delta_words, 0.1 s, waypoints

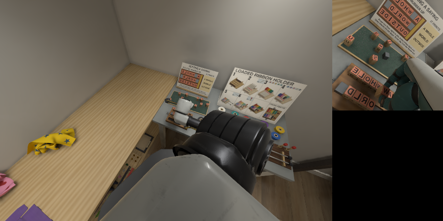R 119 653 447, 0 100 1, 41 -1 91, 6, tips 15 31 124, 15 61 125, 7 44 63, -10 43 56, -22 41 51. Base. Head -44 55. Camera 737, 0 82 57, 100 0 0

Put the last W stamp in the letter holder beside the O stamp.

R right 10 down 30 near 30 cw 2 close 6t502517495i503484494m500499501r500500500l501499501 B500500500 E501500
